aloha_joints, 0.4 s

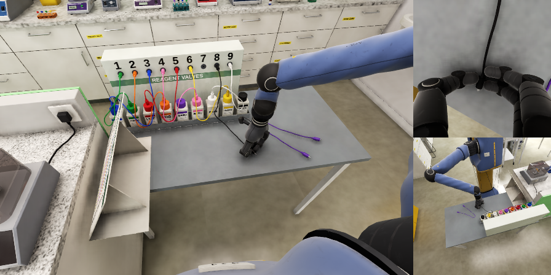R joints 99 57 -123 123 -66 -9 -149, 579 -343 802, 0 1 -100, 52 -85 -1, 9, tips 0 -18 159, 15 13 160, -15 14 160. Torso joints 697. Base. Camera 130 -27 1508, 62 -16 -77, -25 -97 0
[1.736, 0.996, -2.140, 2.152, -1.155, -0.156, -2.597, 0.06, 0.000, -0.018, 0.159, 0.015, 0.013, 0.160, -0.015, 0.014, 0.160, 0.697, 0.000, 0.000, 0.000]

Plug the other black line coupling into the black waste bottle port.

[1.736, 0.995, -2.140, 2.151, -1.155, -0.156, -2.597, 0.00, 0.000, -0.008, 0.154, 0.015, 0.005, 0.156, -0.015, 0.006, 0.156, 0.697, 0.000, 0.000, 0.000]
